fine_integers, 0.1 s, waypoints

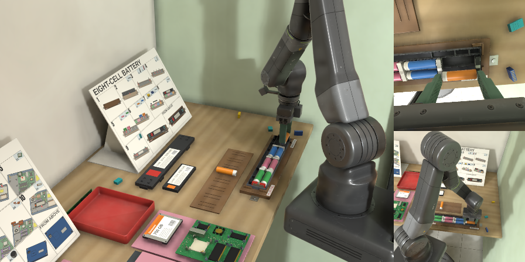R 360 -209 60, 0 0 -100, 28 -96 0, 64. Base. Camera -291 1043 842, 56 -67 -49, -77 -64 -1
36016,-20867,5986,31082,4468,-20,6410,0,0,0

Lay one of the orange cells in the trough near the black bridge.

36021,-20858,5748,31085,4467,-23,5510,-2,1,0
